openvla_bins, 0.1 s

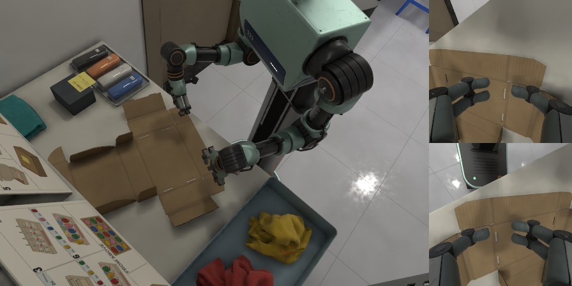R -132 -125 1227, 5 76 65, 46 56 -69, 32, tips 0 -25 130, 12 24 131, -12 24 131. L -12 88 1119, -27 18 94, 37 93 -7, 32, tips 0 25 129, 12 -24 130, -12 -24 130. Base. Camera 1080, 12 -50 -86

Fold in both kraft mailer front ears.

128 128 128 128 128 128 65 128 128 128 128 128 128 128 128 128 127 128 128 128 128 128 64 128 128 128 128 128 128 128 128 128 128 128 128
